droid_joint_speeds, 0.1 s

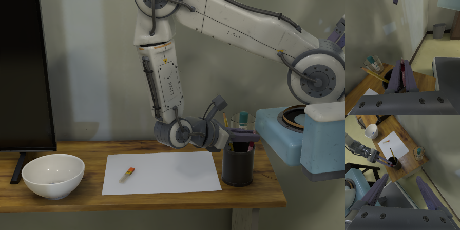R joints -28 -6 145 62 27 115, 518 52 760, 18 55 -82, 67 -67 -31, 80. L joints 63 59 132 52 65 -17, 492 219 597, 34 -89 -31, -94 -32 -13, 10. Torso joints 426. Camera -485 627 1105, 90 -19 -40, -21 -98 -1

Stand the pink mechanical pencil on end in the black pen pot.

[0.00, 0.00, 0.00, 0.00, 0.00, 0.00, 0.00, 0.00, 0.01, -0.01, 0.00, 0.01, -0.01, 0.63, 0.000]
